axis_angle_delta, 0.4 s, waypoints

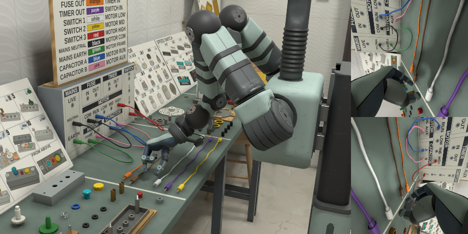R 387 -183 40, 1 -59 -81, 100 1 1, 11, tips 12 23 104, 13 56 105, 6 36 62, -8 34 55. L 387 199 39, 2 59 -81, -100 2 -1, 11, tips 13 -23 104, 13 -56 105, 5 -37 62, -8 -34 56. Base. Camera -65 1184 566, 34 -88 -32, -93 -37 3

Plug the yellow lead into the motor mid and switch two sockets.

right position: -0.1 0.0 0.1; gripper: 1.0; thumb: 0.1 0.0 0.0; index: 0.0 -0.1 0.0; middle: 0.0 0.0 0.0; ring: 0.0 0.0 -0.1
left position: -0.2 0.1 0.1; gripper: 1.1; thumb: 0.0 0.0 0.0; index: 0.0 0.0 0.0; middle: 0.0 0.0 0.0; ring: 0.0 0.0 0.0
base: -5.7 -0.2 0.0
